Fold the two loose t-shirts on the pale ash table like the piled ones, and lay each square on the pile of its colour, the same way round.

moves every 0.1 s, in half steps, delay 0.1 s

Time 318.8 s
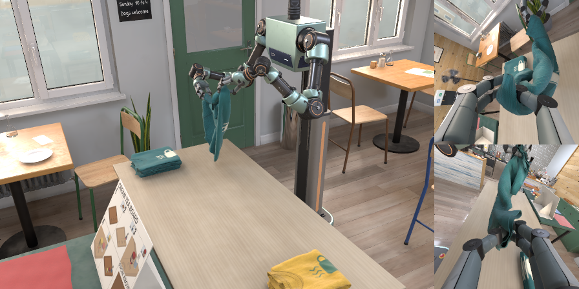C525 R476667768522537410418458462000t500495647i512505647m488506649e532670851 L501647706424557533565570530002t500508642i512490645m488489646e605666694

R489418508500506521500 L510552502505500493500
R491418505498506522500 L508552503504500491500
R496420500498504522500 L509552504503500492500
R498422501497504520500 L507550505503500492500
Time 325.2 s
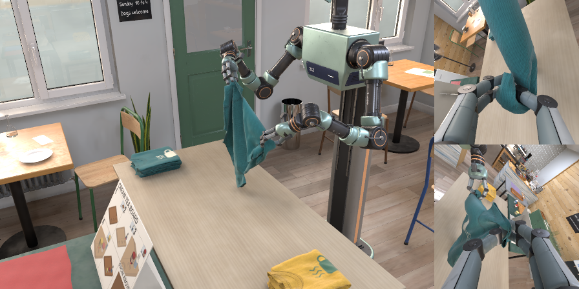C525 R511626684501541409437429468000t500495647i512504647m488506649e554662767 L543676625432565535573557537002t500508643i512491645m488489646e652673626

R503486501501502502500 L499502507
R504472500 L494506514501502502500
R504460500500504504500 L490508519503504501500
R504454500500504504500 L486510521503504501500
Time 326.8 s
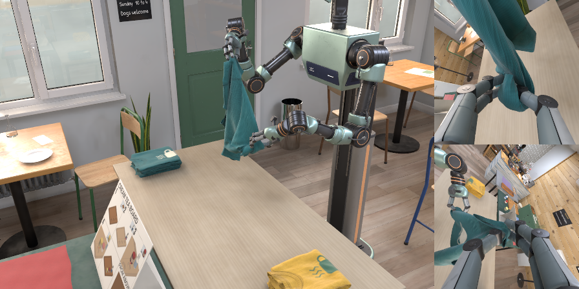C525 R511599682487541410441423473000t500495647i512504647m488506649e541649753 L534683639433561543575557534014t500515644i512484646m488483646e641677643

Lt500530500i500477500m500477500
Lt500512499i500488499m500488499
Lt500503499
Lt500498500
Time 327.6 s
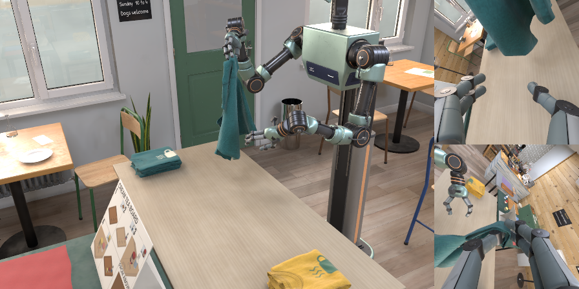C525 R511599682487541410441423473000t500495646i512504647m488506649e541648754 L534683639433561543575557534071t500545645i512457646m488457646e641677643

R500484500 L513494486498502505500
R500482500 L514492484499502507500
R500482500 L514492484499502507500
R501482502 L514492484499502507500
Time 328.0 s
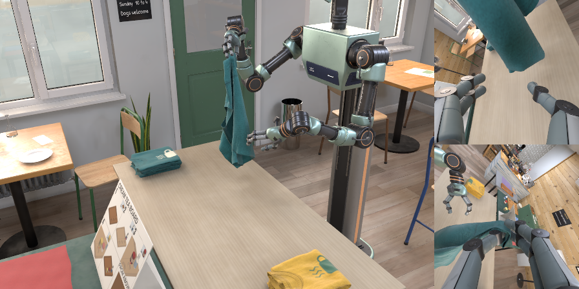C525 R511596682487541410441423473000t500495646i512504647m488506649e539646752 L536682636431558544572561533071t500545645i512457646m488457646e646676638

R501480502 L516492483499504507500
R499478503 L519492481497504508500
R500476500 L519492481497504508500
R500476500 L522494482497502508500
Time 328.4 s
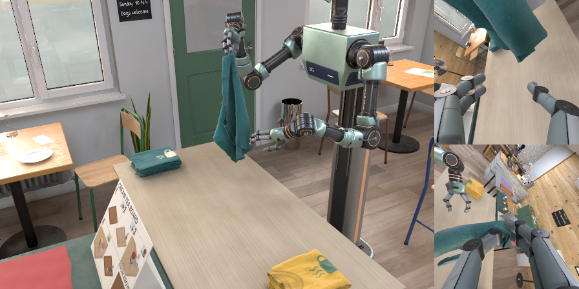C525 R510592682487541410441424473000t500495646i512504647m488506649e537643751 L539681632430555544570565530071t500545645i512457646m488457646e651675631

R498476501 L522492482498502510500
R498476501 L523494483499504512500
R498476501 L523496483497508520500
R498476501 L526498484494512528500
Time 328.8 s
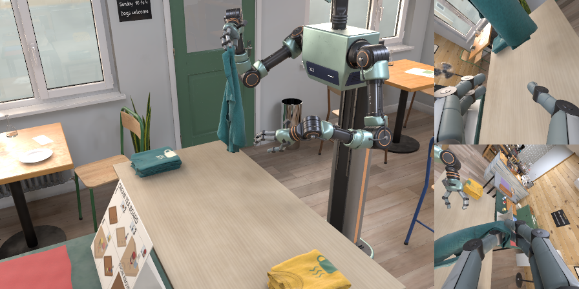C525 R509587682487541410441423473000t500495646i512504647m488506649e535639749 L543680628427550546566570528071t500545645i512457646m488457646e660672624

R498476501 L528500485493514533500
R501476502 L527500488494514535500
R501476502 L526500489494512535500
R499478503 L524500490494512535500
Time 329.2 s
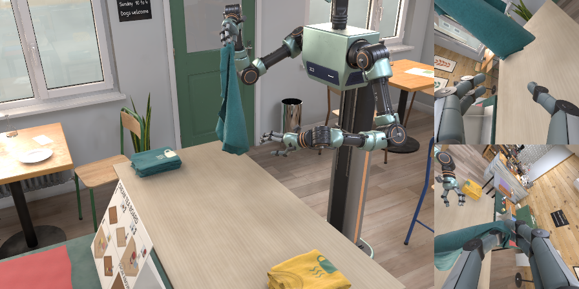C525 R509583682487541410441423473000t500495646i512504647m488506649e533635748 L548679625421535551550585519071t500545645i512457646m488457646e670668619

R496478502 L525502491493512533500
R498480501 L525502491494512531500
R499482503 L521500493494510528500
R501484502 L520500494495510525500
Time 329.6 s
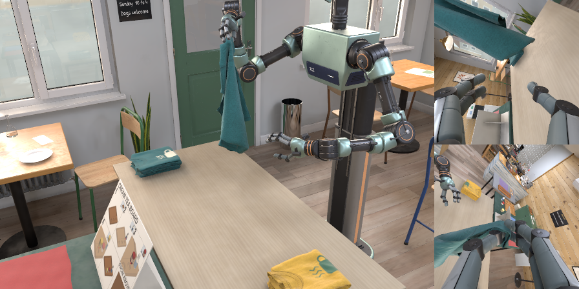C525 R508579682487541410441423473000t500495646i512504647m488506649e531631747 L553680623420519557530595511071t500545645i512457646m488457646e675665617

R499486503 L518500495496508522500
R499486503 L516500496497508520500
R502490504 L511500499
hold
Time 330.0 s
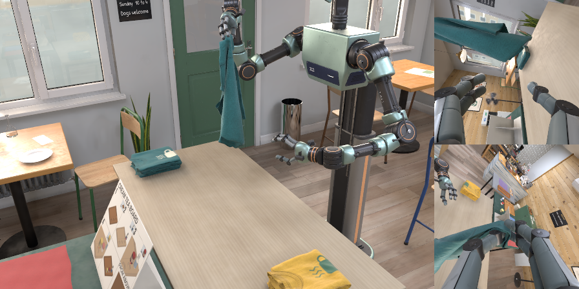C525 R507576682487541410441423473000t500495646i512504647m488506649e531629746 L556680621421508561516598508071t500545645i512457646m488457646e675665617

L502498504498500501500
hold
hold
hold
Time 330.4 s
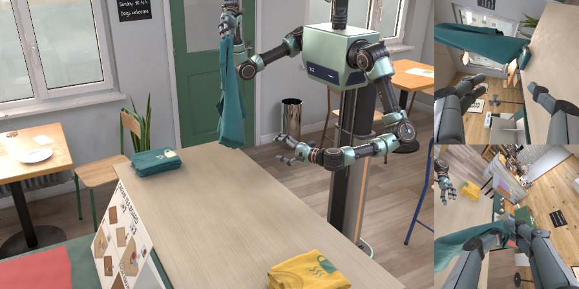C525 R507576682487541410441423473000t500495646i512504647m488506649e531629746 L556680621421508561516599507071t500545645i512457646m488457646e675665617

hold
hold
hold
hold
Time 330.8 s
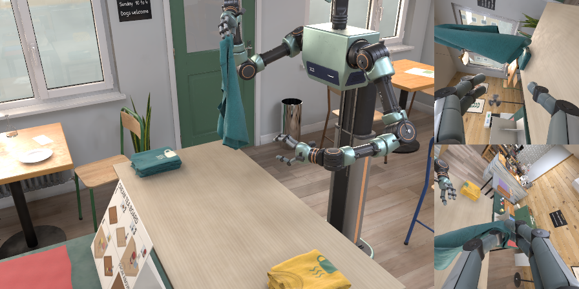C525 R507576682487541410441423473000t500495646i512504647m488506649e531629746 L556680621421508561516599507071t500545645i512457646m488457646e675665617

hold
hold
hold
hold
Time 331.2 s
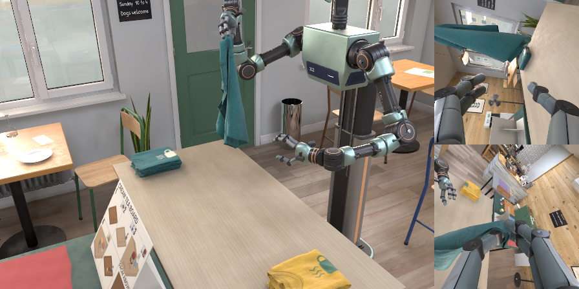C525 R507576682487541410441423473000t500495646i512504647m488506649e531629746 L556680621421508561516599507071t500545645i512457646m488457646e675665617

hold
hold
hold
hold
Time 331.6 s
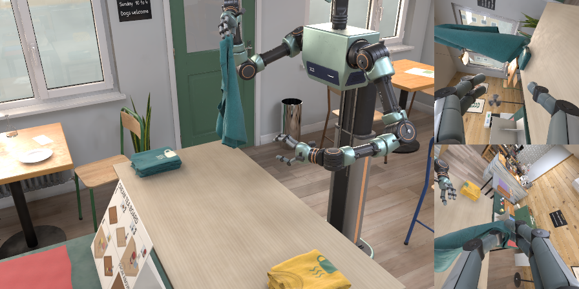C525 R507576682487541410441423473000t500495646i512504647m488506649e531629746 L556680621421508561516599507071t500545645i512457646m488457646e675665617

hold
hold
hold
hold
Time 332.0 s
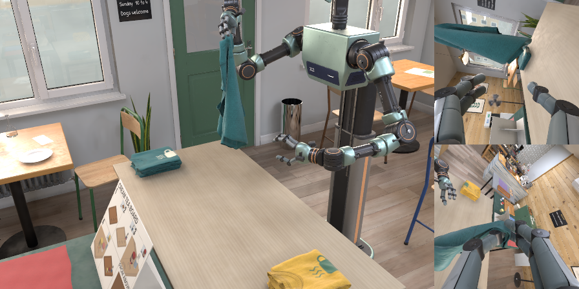C525 R507576682487541410441423473000t500495646i512504647m488506649e531629746 L556680621421508561516599507071t500545645i512457646m488457646e675665617

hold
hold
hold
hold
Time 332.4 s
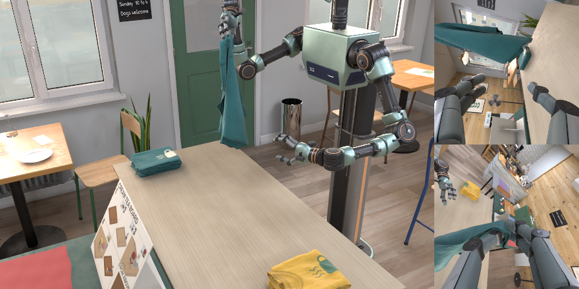C525 R507576682487541410441423473000t500495646i512504647m488506649e531629746 L556680621421508561516599507071t500545645i512457646m488457646e675665617

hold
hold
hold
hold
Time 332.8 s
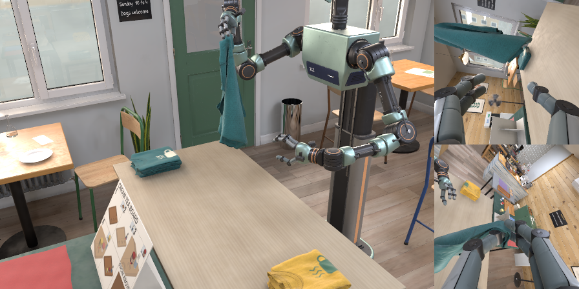C525 R507576682487541410441423473000t500495646i512504647m488506649e531629746 L556680621421508561516599507071t500545645i512457646m488457646e675665617

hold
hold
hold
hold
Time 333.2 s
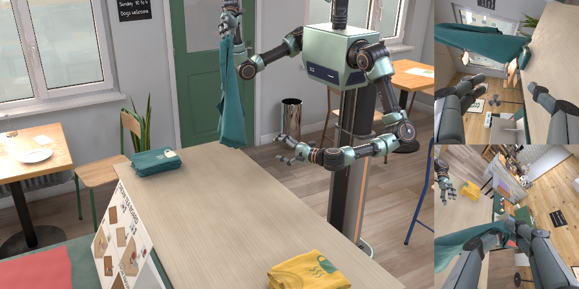C525 R507576682487541410441423473000t500495646i512504647m488506649e531629746 L556680621421508561516599507071t500545645i512457646m488457646e675665617

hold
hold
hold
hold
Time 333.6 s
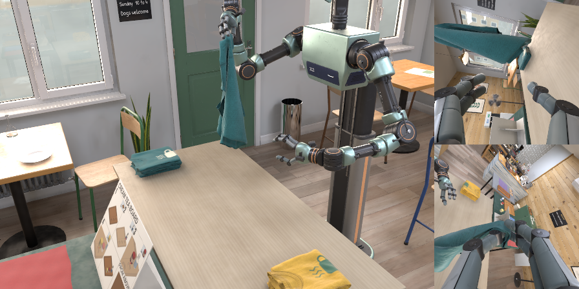C525 R507576682487541410441423473000t500495646i512504647m488506649e531629746 L556680621421508561516599507071t500545645i512457646m488457646e675665617

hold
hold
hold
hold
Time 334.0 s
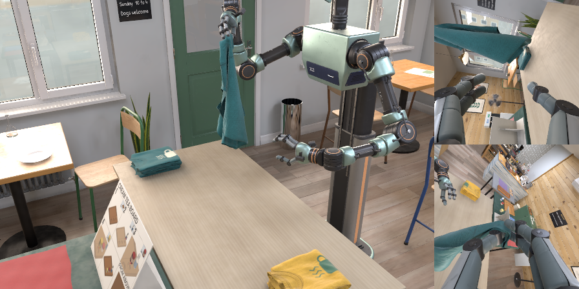C525 R507576682487541410441423473000t500495646i512504647m488506649e531629746 L556680621421508561516599507071t500545645i512457646m488457646e675665617

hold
R501494502501500502500 L498508510501502502500m500501500
R501488502500502504500 L492520520499506503500t500499500i500501500
R498484501 L487530527498508505500t500495500i500503500m500504500
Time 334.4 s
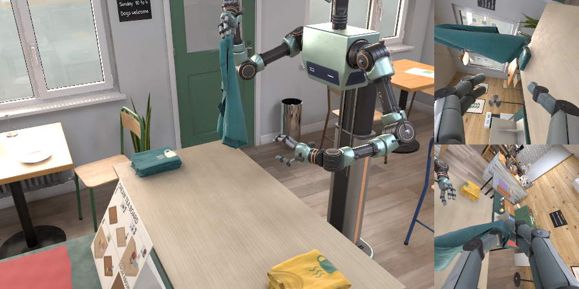C525 R507576682486541410442423473000t500495646i512504647m488506649e530628746 L555682623422507562515599507070t500544645i512457646m488457646e673667620

R498482501498502505500 L486536530498510505500t500498500i500502500m500502500
R498482501498502505500 L486540533498510505500t500496500i500503500m500503500
R498480501498502505500 L483544536497510506500t500499500i500501500m500501500
R498478501498502505500 L482546539497512506500t500500501
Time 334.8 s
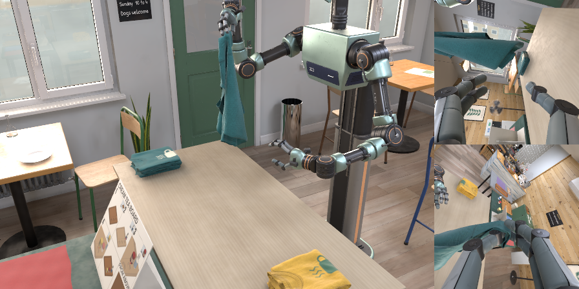C525 R506572681484540410445421475000t500495646i512504647m488506649e530626744 L552691629426505567511599505064t500541645i512459646m488460646e664672627

R498478501499502507500 L483548541497512506500t500499500
R500478500499502507500 L483548541497512506500t500500499i500501500
R500478500499502507500 L482548539497512506500t500500499
R500478500498504505500 L481546537498512505500t500499500i500502500m500501500
